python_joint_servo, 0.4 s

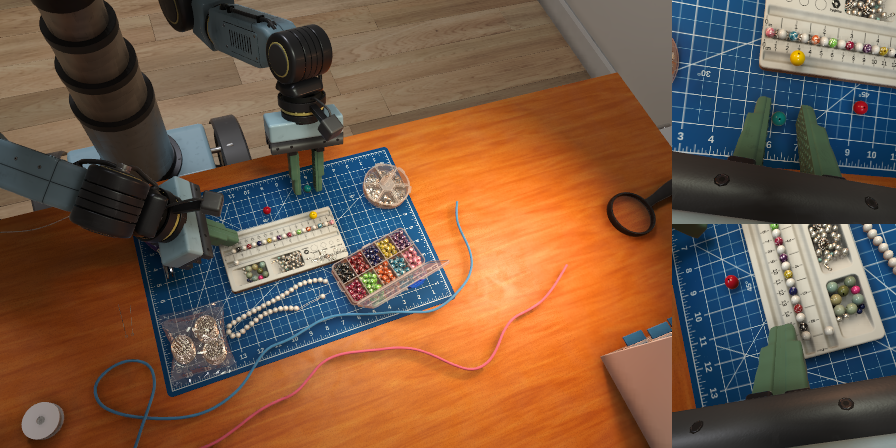R joints 36 -4 -48 73 -133 72 -40, 441 136 26, 4 58 -81, 100 -7 0, 0. L joints -4 -10 17 124 4 -90 157, 387 280 26, 49 -5 -87, -8 -100 1, 24. Torso joints 272. Camera 742 112 717, -36 25 -90, 34 93 12
right.servo_j([0.629, -0.064, -0.841, 1.271, -2.330, 1.261, -0.696])
right.gripper.move(0.000)
left.servo_j([-0.076, -0.176, 0.295, 2.169, 0.072, -1.571, 2.738])
left.gripper.move(0.024)
torso.move(0.272)

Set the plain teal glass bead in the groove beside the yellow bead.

right.servo_j([0.628, -0.065, -0.842, 1.263, -2.331, 1.260, -0.697])
left.servo_j([-0.085, -0.180, 0.298, 2.150, 0.074, -1.541, 2.732])
